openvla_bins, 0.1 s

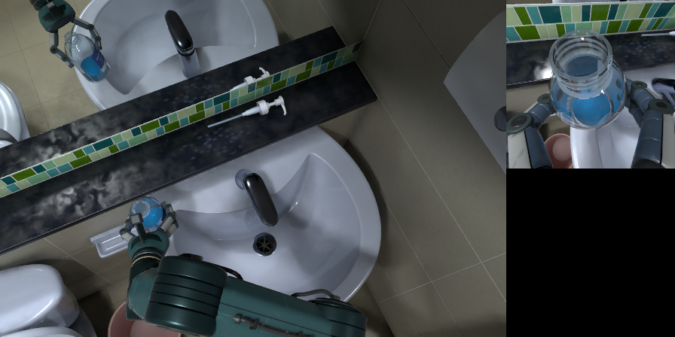R -212 95 1010, -15 -56 81, 97 -25 1, 59, tips 0 -38 122, 10 34 123, -10 36 123. Camera 1947, 5 -36 -93

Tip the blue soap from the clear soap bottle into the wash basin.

145 135 128 129 138 141 106 128 128 128 128 128 128 128 128 128
